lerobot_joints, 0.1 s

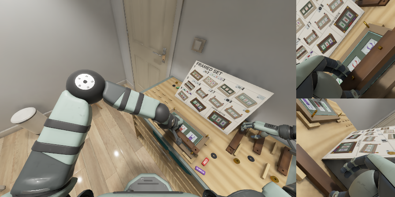R joints 147 58 -54 75 -63 -40 -66, 366 -555 920, 10 9 -99, 78 61 13, 37, tips 12 15 104, 20 64 105, 6 64 105, -9 34 55. L joints 119 -5 67 108 40 13 -28, 385 -153 932, -1 1 -100, -62 79 1, 24, tips 13 -19 104, 20 -56 105, 5 -56 105, -9 -36 47. Torso joints 717. Base. Head 0 47. Camera 134 -4 1450, 68 0 -73, 0 -100 0
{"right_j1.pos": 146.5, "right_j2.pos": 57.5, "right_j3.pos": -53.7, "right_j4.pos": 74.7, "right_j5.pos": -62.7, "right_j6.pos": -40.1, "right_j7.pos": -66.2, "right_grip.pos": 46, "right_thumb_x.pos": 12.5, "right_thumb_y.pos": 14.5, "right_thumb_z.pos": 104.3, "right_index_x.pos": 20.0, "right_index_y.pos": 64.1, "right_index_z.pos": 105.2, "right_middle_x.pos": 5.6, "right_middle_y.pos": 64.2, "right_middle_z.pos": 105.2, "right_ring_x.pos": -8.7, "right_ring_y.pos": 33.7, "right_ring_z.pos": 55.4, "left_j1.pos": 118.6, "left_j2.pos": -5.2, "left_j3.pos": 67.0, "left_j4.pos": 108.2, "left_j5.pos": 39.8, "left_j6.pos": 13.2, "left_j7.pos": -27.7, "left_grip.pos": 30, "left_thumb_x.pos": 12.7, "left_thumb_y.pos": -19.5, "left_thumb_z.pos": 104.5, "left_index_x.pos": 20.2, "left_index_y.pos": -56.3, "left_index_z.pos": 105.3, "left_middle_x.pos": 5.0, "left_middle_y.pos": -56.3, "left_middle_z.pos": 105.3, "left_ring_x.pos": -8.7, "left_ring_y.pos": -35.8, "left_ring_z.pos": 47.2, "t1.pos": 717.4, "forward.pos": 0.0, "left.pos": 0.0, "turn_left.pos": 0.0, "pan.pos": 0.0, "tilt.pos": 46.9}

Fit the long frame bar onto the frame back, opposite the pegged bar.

{"right_j1.pos": 143.5, "right_j2.pos": 57.6, "right_j3.pos": -50.7, "right_j4.pos": 75.3, "right_j5.pos": -60.9, "right_j6.pos": -38.0, "right_j7.pos": -67.8, "right_grip.pos": 46, "right_thumb_x.pos": 12.8, "right_thumb_y.pos": 14.7, "right_thumb_z.pos": 104.1, "right_index_x.pos": 20.0, "right_index_y.pos": 64.8, "right_index_z.pos": 104.4, "right_middle_x.pos": 5.6, "right_middle_y.pos": 64.1, "right_middle_z.pos": 105.3, "right_ring_x.pos": -8.7, "right_ring_y.pos": 33.8, "right_ring_z.pos": 55.4, "left_j1.pos": 118.7, "left_j2.pos": -5.2, "left_j3.pos": 67.0, "left_j4.pos": 108.2, "left_j5.pos": 39.9, "left_j6.pos": 13.1, "left_j7.pos": -27.6, "left_grip.pos": 12, "left_thumb_x.pos": 15.4, "left_thumb_y.pos": -45.5, "left_thumb_z.pos": 95.5, "left_index_x.pos": 17.9, "left_index_y.pos": -43.2, "left_index_z.pos": 101.3, "left_middle_x.pos": 5.2, "left_middle_y.pos": -43.3, "left_middle_z.pos": 100.2, "left_ring_x.pos": -8.7, "left_ring_y.pos": -35.8, "left_ring_z.pos": 47.2, "t1.pos": 717.5, "forward.pos": -0.1, "left.pos": 0.0, "turn_left.pos": 0.0, "pan.pos": 0.0, "tilt.pos": 46.9}
